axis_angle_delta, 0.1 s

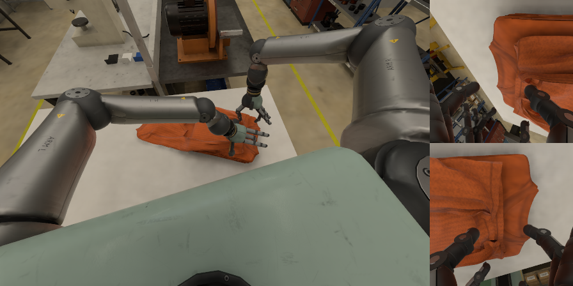R 481 -310 133, -23 4 -97, -47 -88 7, 61, tips 0 -40 145, 23 101 131, 0 39 147, -23 103 129. L 376 -246 144, 3 -57 -82, 57 68 -46, 63, tips 0 42 145, 23 -99 132, 0 -39 146, -23 -101 131. Base. Camera 115 -22 737, 42 -13 -90, -29 -96 0

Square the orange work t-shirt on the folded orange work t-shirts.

right position: 2.0 1.0 1.4; rotation: 0.00 -1.00 0.00 3.6; gripper: 6.1; thumb: 0.0 0.0 0.0; index: 0.0 0.3 -0.3; middle: 0.0 0.0 0.0; ring: 0.0 0.0 0.0
left position: 0.0 3.3 1.0; rotation: 0.11 0.99 0.00 2.6; gripper: 6.1; thumb: 0.0 -0.2 0.0; index: 0.0 -0.4 -0.4; middle: 0.0 0.0 0.0; ring: 0.0 -0.3 -0.3
base: 0.0 0.0 0.0
